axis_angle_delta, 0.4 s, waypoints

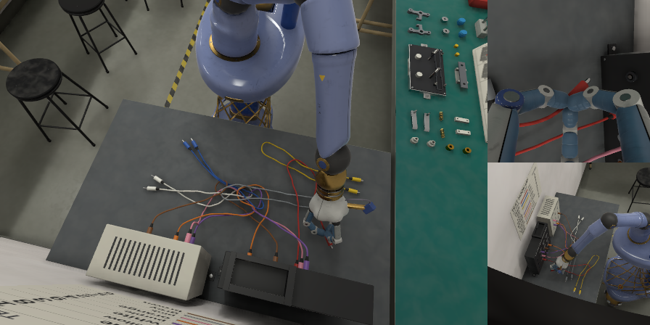R 565 370 68, 47 25 -85, 78 -58 26, 1, tips 0 -8 133, 5 4 130, -8 7 133. Base. Camera 727 165 809, -39 -7 -92, -22 98 2

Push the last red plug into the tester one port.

position: -0.2 -0.7 6.0; rotation: -0.63 0.06 -0.77 1.3; gripper: 0.0; thumb: 0.0 1.0 -0.8; index: -0.9 -0.6 -0.8; middle: 1.4 -1.0 -1.2
base: 0.0 0.0 0.0
